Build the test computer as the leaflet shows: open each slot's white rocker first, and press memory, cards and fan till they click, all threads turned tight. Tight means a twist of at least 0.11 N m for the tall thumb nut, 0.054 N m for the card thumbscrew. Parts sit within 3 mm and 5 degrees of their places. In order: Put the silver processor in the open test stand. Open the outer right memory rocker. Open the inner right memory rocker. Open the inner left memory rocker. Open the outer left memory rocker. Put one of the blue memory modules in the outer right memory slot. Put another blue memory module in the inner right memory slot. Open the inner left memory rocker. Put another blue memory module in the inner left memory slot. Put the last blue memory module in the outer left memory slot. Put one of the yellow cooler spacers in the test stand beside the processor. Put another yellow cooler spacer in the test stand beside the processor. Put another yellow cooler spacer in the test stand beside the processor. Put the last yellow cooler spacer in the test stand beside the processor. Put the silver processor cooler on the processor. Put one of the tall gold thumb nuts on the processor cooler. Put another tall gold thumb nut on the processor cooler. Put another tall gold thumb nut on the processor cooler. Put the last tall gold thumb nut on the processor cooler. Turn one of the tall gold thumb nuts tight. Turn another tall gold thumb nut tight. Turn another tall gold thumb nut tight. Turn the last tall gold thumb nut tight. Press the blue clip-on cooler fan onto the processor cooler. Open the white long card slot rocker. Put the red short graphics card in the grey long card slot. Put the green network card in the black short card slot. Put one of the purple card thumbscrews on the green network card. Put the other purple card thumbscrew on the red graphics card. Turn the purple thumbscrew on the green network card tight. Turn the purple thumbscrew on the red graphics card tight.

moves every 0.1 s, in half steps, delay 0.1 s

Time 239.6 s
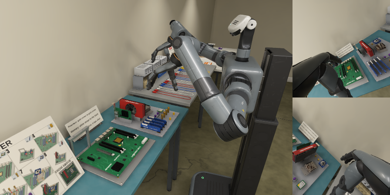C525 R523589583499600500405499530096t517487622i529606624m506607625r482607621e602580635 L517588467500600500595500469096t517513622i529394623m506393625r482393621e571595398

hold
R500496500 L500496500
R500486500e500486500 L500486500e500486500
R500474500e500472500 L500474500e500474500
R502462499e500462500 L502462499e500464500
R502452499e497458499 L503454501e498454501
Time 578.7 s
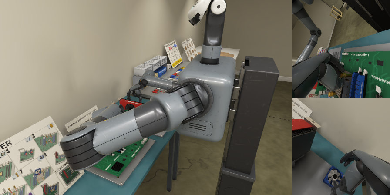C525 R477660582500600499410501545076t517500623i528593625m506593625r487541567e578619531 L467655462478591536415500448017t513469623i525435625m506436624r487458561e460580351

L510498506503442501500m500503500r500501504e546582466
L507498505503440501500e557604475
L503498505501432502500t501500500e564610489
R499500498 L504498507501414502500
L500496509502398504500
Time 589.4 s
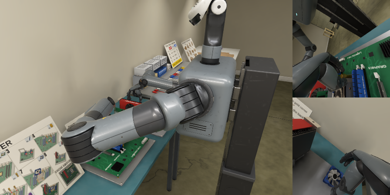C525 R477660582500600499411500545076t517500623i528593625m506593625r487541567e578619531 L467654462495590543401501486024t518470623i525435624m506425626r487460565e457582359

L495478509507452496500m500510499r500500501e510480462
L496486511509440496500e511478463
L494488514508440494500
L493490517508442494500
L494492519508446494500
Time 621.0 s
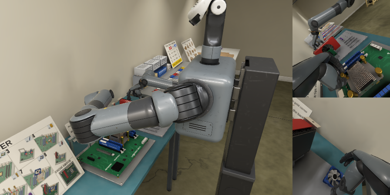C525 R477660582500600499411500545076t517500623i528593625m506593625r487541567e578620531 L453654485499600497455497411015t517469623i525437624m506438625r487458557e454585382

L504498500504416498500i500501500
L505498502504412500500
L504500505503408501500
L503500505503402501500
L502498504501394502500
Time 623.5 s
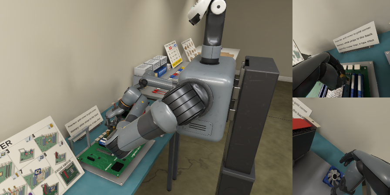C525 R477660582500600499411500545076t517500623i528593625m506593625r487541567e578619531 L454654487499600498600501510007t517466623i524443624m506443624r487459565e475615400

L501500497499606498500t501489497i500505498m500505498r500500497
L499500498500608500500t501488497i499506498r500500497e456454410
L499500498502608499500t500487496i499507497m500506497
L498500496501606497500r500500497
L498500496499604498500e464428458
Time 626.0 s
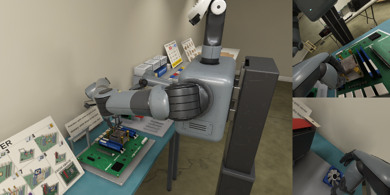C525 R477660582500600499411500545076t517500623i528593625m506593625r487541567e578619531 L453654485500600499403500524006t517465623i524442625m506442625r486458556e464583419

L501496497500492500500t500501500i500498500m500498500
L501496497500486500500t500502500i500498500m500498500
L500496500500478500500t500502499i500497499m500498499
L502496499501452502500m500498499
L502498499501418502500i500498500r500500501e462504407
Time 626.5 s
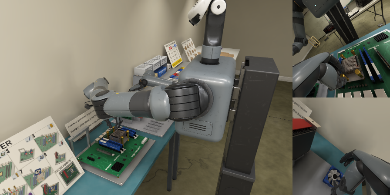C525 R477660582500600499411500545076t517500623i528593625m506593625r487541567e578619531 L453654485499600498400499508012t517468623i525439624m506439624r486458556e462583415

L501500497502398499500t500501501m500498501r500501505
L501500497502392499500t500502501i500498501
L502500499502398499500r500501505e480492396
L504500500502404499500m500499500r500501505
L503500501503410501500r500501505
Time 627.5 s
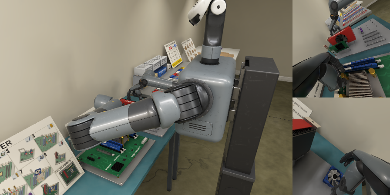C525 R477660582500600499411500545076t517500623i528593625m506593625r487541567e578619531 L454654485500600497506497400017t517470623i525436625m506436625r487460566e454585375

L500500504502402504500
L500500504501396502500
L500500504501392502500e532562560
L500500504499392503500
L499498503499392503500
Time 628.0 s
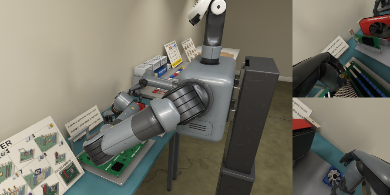C525 R477660582500600499411500545076t517500623i528593625m506593625r487541567e578619531 L454654486501600499585499447017t517470623i525436625m506436625r487460566e462603380

L501498502499394503500e544538594
L503500501499406503500
L501500502496422502500e534510575
L502500499498454501500
hold
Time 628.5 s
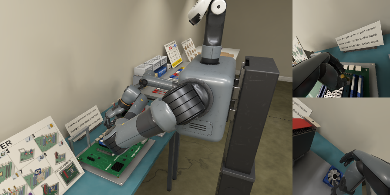C525 R477660582500600499411500545076t517500623i528593625m506593625r487541567e578619531 L454653487500600499596500528017t517470623i525436625m506436625r487460566e473612402

L499500498498498501500
hold
hold
L503502501t500498500i500503500m500503500e493492499
L503504501t500496500i500505500m500505500e488488499
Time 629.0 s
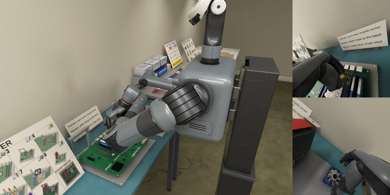C525 R477660582500600499411500545076t517500623i528593625m506593625r487541567e578619531 L454653486499600499595501530017t517470623i525436625m506436625r487460566e474612404

L500504500500502500500t500496500i499505500m500505500e488488497
L499504498500504500500t500496500i499506500m500505500e489490496
L500502500500506500500t500501500i499506500m500505500e492492493
L500500500500510500500i500501500m500505500
L500500500500518500500t500496499i500503499m500501499
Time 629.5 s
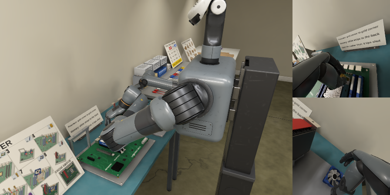C525 R477660582500600499411500545076t517500623i528593625m506593625r487541567e578619531 L454654486499600499596502527009t517468624i524442626m506443625r487460566e471609403

L502502499502530499500t501489498i500505498m500503498r500500498
L502500499501560497500t501487496i499507497m500503497r500500497
L502500499499590498500t501489497m500504498
L499500498500604500500t501488496i499507497m500505497r500500497
L499500498500608500500t501487496i499508497m500506497r500500497
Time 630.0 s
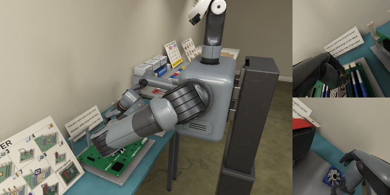C525 R477660582500600499411500545076t517500623i528593625m506593625r487541567e578619531 L454655486499600498596500472006t517465623i524443625m506443624r487460564e465606392

L501500497500608500500t501485495m500506497
L501500497501608497500t500486495i499509497r500500497e470438439
L499502498501606497500
L499502498499602498500r500499497
L499502498500590500500
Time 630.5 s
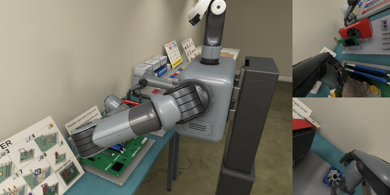C525 R477660582500600499411500545076t517500623i528593625m506593625r487541567e578620531 L454655486499600498528498404005t518464623i524442625m506443624r487459559e456591374

L498500496502576499500t499487495m500507497r500499498
L496500497499570498500
L496500497497570499500
L497500499500572500500t499487496r500499499
L497500499499576498500
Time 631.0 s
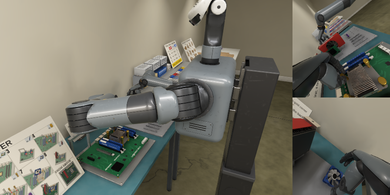C525 R477660582500600499411500545076t517500623i528593625m506593625r487541567e578620531 L453655485499600498458498409005t518464623i524442625m506443624r487458557e452576381

L497500499499588498500
L497500499497600499500
L497500499497606499500
L499500498497608499500t496491497i499509497m500505498
L499500498500596500500t495492497i499508497m500504498
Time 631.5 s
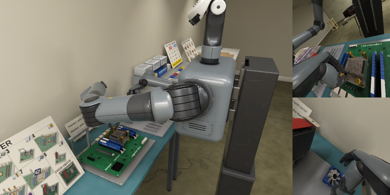C525 R477660582500600499411500545076t517500623i528593625m506593625r487541567e578620531 L453655486499600499403499476004t520464623i525441625m506444624r486457556e456583401

L500498496498580501500i499509497m500502499e538492588
L500498496498548501500t498490496i499512496
L499498494498518501500t500488496i499513496
L499498494t502487496m500501500
Lt502486495i499514495
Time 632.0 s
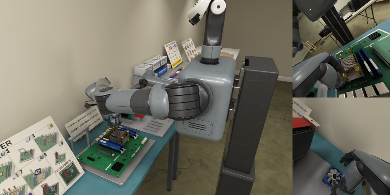C525 R477660582500600499411501545076t517500623i528593625m506593625r487541567e578619531 L453655486500600499403500525004t515464623i525441626m506447623r486457556e464582419

Lt502489497i499511497
Lt501496499i500504499
L499498494500496500500t500501500i500499500m500499500
L499498494500492500500t500501500i500499500m500498500
L499496494500488500500t500501500i500498500m500497500
L499494494500482500500t500502500i500497500m500496500
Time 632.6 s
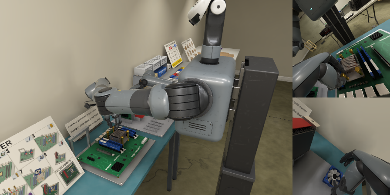C525 R477660582500600499411501545076t517500623i528593625m506593625r487541567e578619531 L453654486500600499402500521007t515467623i525440626m506446623r486457556e464582419

L499494494501472502500t500505500i501494500m500494500r500500501
L500498496501444502500t501505500i500496499m500493500r500501505e468498438
L499500498500412500500t502503500i500498499m500493500
L500500500502398499500t502500500i500500499r500501505
R502498499 L503498501502394499500m500499500r500501505e472490391
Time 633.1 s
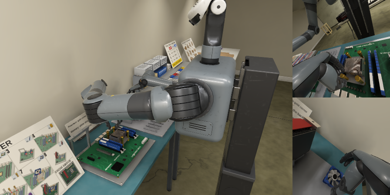C525 R477660582500600499410501545076t517500623i528593625m506593625r487541567e578619531 L453654485499600498404498470019t516472623i525435625m506436624r487458561e457582405

L504498500502398499500i500501500m500501501r500501505
L504498500503402501500
L505498502503410501500
L505496502504420498500
R497500499 L504498500505426497500e502504454
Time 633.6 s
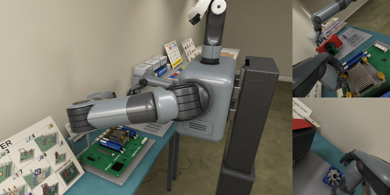C525 R477660582500600499411500545076t517500623i528593625m506593625r487541567e578619531 L453654485498600496463496407018t517471623i525436625m506436625r487459566e452577382

L506498499505428502500
L507498501505428506500
L507498505504426509500
L507500505501416515500
L508498507496404524500
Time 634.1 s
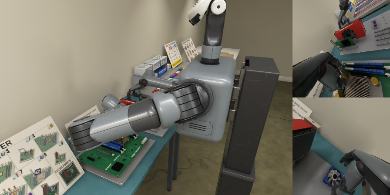C525 R477660582500600499411500545076t517500623i528593625m506593625r487541567e578619531 L453655485494600496531498405018t517471623i525436625m506436625r487459566e455586375

L507496510492396529500e528560593
L505498511486398527500e533544622
L503498512484408521500e540534623
L503498510485424514500e543524606
L504498505491454509500e530510566
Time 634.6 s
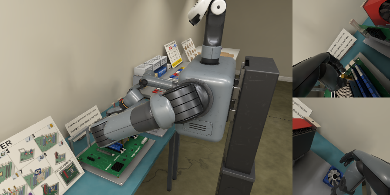C525 R477660582500600499411500545076t517500623i528593625m506593625r487541567e578620531 L454654487484595473593506464018t517471623i525436625m506436625r487459566e463601398

L503498501497482504500
hold
L502498499500500500500
hold
L501500502
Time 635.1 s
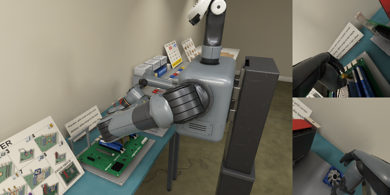C525 R477660582500600499411500545076t517500623i528593625m506593625r487541567e578620531 L454653486486594469597507478018t517471623i525436625m506436625r487459566e467602407

hold
hold
Le510514497
Le528542493
Le544560494
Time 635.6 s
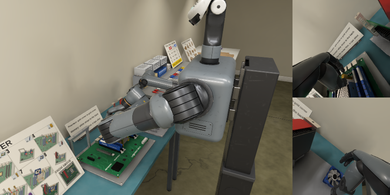C525 R477660582500600499411500545076t517500623i528593625m506593625r487541567e578619531 L454653487486594469597507477018t517471623i525436625m506436625r487459566e468604407

L500502500e552562497
L497500499e557558499
Le561554502
L499502498e564546504
Le563540507
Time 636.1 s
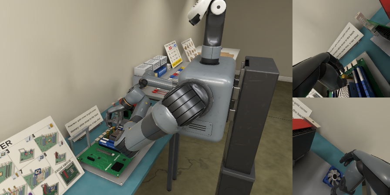C525 R477660582500600499411500545076t517500623i528593625m506593625r487541567e578620531 L454653487486594469597507478018t517471623i525436625m506436625r487459566e482619406

L501502497e543524506
hold
R500500500
hold
hold
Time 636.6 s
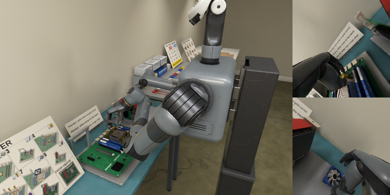C525 R477660582500600499411500545076t517500623i528593625m506593625r487541567e578619531 L454654486486594469597507477018t517471623i525436625m506436625r487459566e491625407

L502500504t500497501i500505500m500504500
L504502503t500496501i499506500m500506500
L503502501500502500500t500495500i499506500
L502504499500504500500t501493500i499506500m500506500
L500504500500512500500t501493500i500501500m500506500
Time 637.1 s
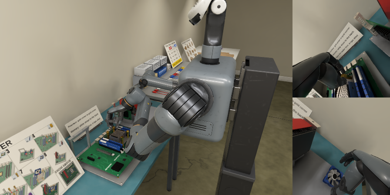C525 R477660582500600499411500545076t517500623i528593625m506593625r487541567e578619531 L454654487485594469597507476010t516467624i525441625m506442625r487459566e491625407

L501504497500524500500t501494498i500504498m500503498
L503504496500542500500t502484494i499509496m500507496r500500498
L502504495500560500500t503474488i499514494m500511493r500500497
L502504495500568500500t504472487i499515494m500513493
L502502495500570500500t503472488i499515494r500500497e463492420
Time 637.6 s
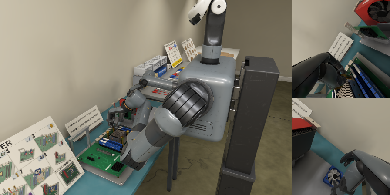C525 R477660582500600499411500545076t517500623i528593625m506593625r487541567e578619531 L455654487475594476582507443004t517464623i524443624m506445624r487459564e488626397

L502502495499570498500i499516494r500500497
L499504494499570498500t500474489m500509496
L499504494501572497500i499517493r500500497
L499506494499572498500
L498506496500570500500t496475489i498519492m500506497r500499497e453450445
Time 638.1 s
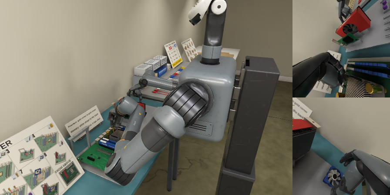C525 R477660582500600499411500545076t517500623i528593625m506593625r487541567e578619531 L455654486466594496529506405000t522462623i524442625m506449622r487459560e478622377

L498506496499570498500
L498506496499570498500t494476489m500504498r500499498
L498506496499570498500
L498508496499570498500t492477489r500499499
L496508495499568498500
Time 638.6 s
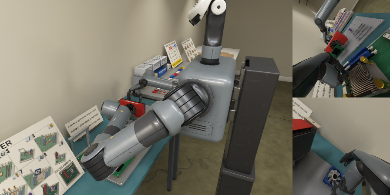C525 R477660582500600499411500545076t517500623i528593625m506593625r487541567e578620531 L454654485471594517465506406000t523461623i525441625m506450622r487458557e464605367

L496506497497560499500e467438523
L497506499497550499500t491478489i498521491m500503498
L500506500499530498500
L500506500499512498500t489479490m500502499
hold
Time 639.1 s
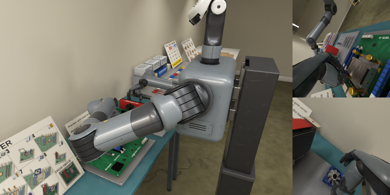C525 R477660582500600499411500545076t517500623i528593625m506593625r487541567e578619531 L453654485481594528430506429000t523459622i525441626m506450622r486457556e457591370

hold
L503506501t494485494i499517494
Lt496495498i500506498m500501500
Lt500501500i500499500m500499500
Li500499500m500498500
Lt499502500i500498500m500497500
Lt498502500i500498500m500496501
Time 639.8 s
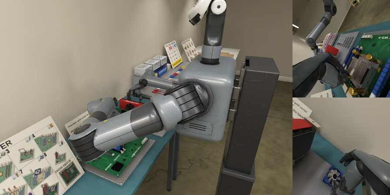C525 R477660582500600499411500545076t517500623i528593625m506593625r487541567e578619531 L453654485481594527430506429000t525461622i525438626m506450621r486457556e457591371

Lt497506500i501495499m500489502r500501502
Lt495509501m500485504r500501505
Lt494508501i500499499m500483505r500501505
Lt496504501m500484505r500501506
L500498500m500496502r500501505
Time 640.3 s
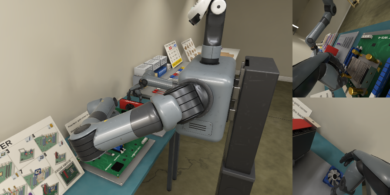C525 R477660582500600499411500545076t517500623i528593625m506593625r487541567e578619531 L454655485481594527429506429018t520470623i525434625m506437624r487459561e457591371

L500484500500498500500t499499500i500501500m500502500r500501504
L499470498500490500500m500505499
L498476496504470498500r500500501
L500486496506448499500r500500501
L502492495508436498500
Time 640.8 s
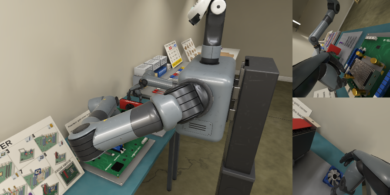C525 R477660582500600499411501545076t517500623i528593625m506593625r487541567e578619531 L453651485479594526438507422018t517470623i525435625m506435625r487460566e457590368

L502490495512432497500
L499492494512424497500
L496494491513416494500
L493496490514412491500
L490498489511412490500
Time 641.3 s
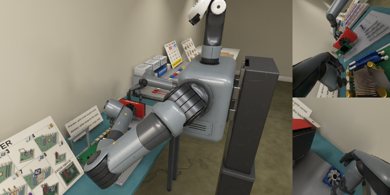C525 R477660582500600499411501545076t517500623i528593625m506593625r487541567e578619531 L453648483469594515500516401018t517470623i525436625m506436625r487460567e470610362

L490500489510412488500
L490502489511412486500
L489504487510414484500
L489504486509414482500
L490504485508414480500e539522579
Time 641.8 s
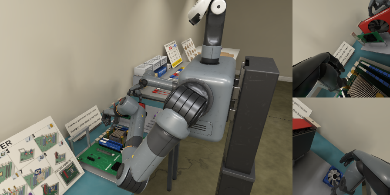C525 R477660582500600499411500545076t517500623i528593625m506593624r487541567e578619531 L450648479475597501574520436018t517470623i525436625m506436625r487460567e488629375

L491504486507416479500e512502574
L489502487506422477500e506494568
L489502487507430479500e516496565
L493512490506448484500e518500547
L497526495501474493500
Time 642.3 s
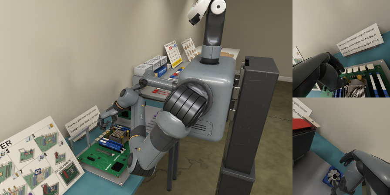C525 R477660582500600499411500545076t517500623i528593625m506593625r487541567e578619531 L448649475496600498600504505018t517470623i525436625m506436625r487460567e495631394

L499524498499492498500
hold
L500502500
hold
hold
Lt500501500i500501500m500501500
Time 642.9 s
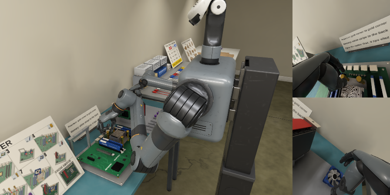C525 R477660582500600499411500545076t517500623i528593625m506593625r487541567e578620531 L448653475499600499599501517018t517470623i525436625m506436625r487460567e497631396

L501502497t500496500i499506500m500505500
L501504497m500505500
L500504500500502500500i499506500m500505500
L500504500500504500500t500496501i499506500m500505500
L500502500500506500500t500501500i499506500m500505500
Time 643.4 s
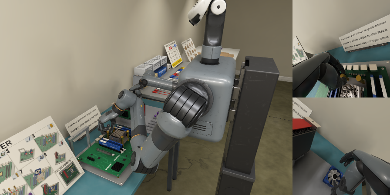C525 R477660582500600499411500545076t517500623i528593625m506593625r487541567e578620531 L448654475499600499599501516009t517467623i525441625m506441625r487460567e497632396

L502502499500510500500t500498499i500503499m500501499
L502502499500518500500t501492497i500505498m500503498r500500498
L502502499500530500500t501485495i499507496m500505496r500500497
L502500499499562498500t501484495i499508497m500506497e468494435
L501500497499592498500i499508497m500507497r500500497
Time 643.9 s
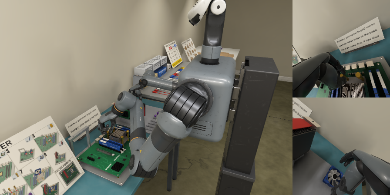C525 R477660582500600499411500545076t517500623i528593625m506593625r487541567e578620531 L448654475499600499600501495005t517465623i524444625m506443624r487460564e496632392

L500500496501606497500r500500497e454476402
L500500496501610497500
L500500496502610499500r500500497
L498502496502610499500
L498502496499610498500
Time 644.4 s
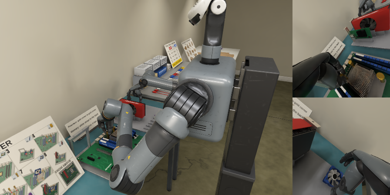C525 R477660582500600499411500545076t517500623i528593625m506593625r487541567e578619531 L448654474499600499549499413005t517465623i524444625m506443624r487460560e483625369

L498502496499610498500r500499498
L496502497501610497500
L496502495501610497500e449448545
L496500497499610498500i499509497r500499498
L496500497499610498500
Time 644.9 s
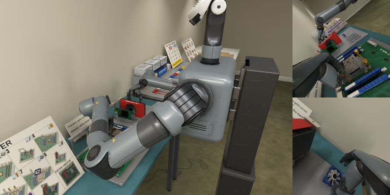C525 R477660582500600499411500545076t517500623i528593625m506593625r487541567e578619531 L448655473499600499450499413005t517465623i524444625m506443624r487459558e466608370

L497500499499610498500
L497500499499610498500e480452610
L496500500497610499500
L496500500498610501500
L498500501498612501500e509446600
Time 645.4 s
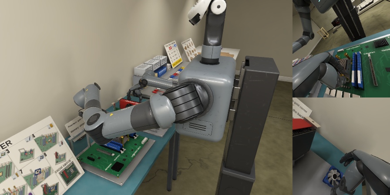C525 R477660582500600499411500545076t517500623i528593625m506593625r487541567e578619531 L447654473500600499400500499005t517465623i524444625m506443624r487458556e460596396

L501500502498610501500e506428590
L499500503498596501500e509434569
L498498501498578501500e510454548
L500498500498546501500
hold
